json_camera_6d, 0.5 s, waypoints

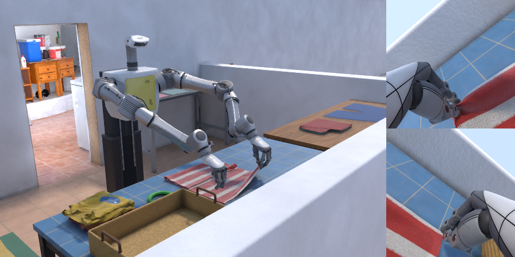R 121 258 1728, 7 97 23, 70 12 -70, 0, tips 18 49 132, 27 57 137, 6 48 132, -11 55 131. L 351 189 1951, 7 97 24, -70 -12 70, 0, tips 17 -40 135, 26 -54 136, 4 -52 136, -11 -51 131. Base. Camera 810, -3 -96 -28
{"right": {"position": [0.121, 0.258, 1.728], "rotation": [0.709, -0.213, 0.672, 0.702, 0.118, -0.703], "gripper": 0.000, "thumb": [0.018, 0.049, 0.132], "index": [0.027, 0.057, 0.137], "middle": [0.006, 0.048, 0.132], "ring": [-0.011, 0.055, 0.131]}, "left": {"position": [0.351, 0.189, 1.951], "rotation": [-0.708, 0.219, -0.671, -0.702, -0.119, 0.702], "gripper": 0.000, "thumb": [0.017, -0.040, 0.135], "index": [0.026, -0.054, 0.136], "middle": [0.004, -0.052, 0.136], "ring": [-0.011, -0.051, 0.131]}, "base": [0.000, 0.000, 0.000]}

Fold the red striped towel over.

{"right": {"position": [0.120, 0.256, 1.729], "rotation": [0.708, -0.212, 0.674, 0.703, 0.113, -0.702], "gripper": 0.000, "thumb": [0.018, 0.048, 0.132], "index": [0.025, 0.054, 0.136], "middle": [0.006, 0.055, 0.135], "ring": [-0.011, 0.055, 0.131]}, "left": {"position": [0.351, 0.187, 1.950], "rotation": [-0.709, 0.220, -0.670, -0.701, -0.117, 0.704], "gripper": 0.000, "thumb": [0.023, -0.082, 0.114], "index": [0.019, -0.032, 0.125], "middle": [0.006, -0.041, 0.129], "ring": [-0.011, -0.051, 0.131]}, "base": [0.000, 0.000, 0.000]}
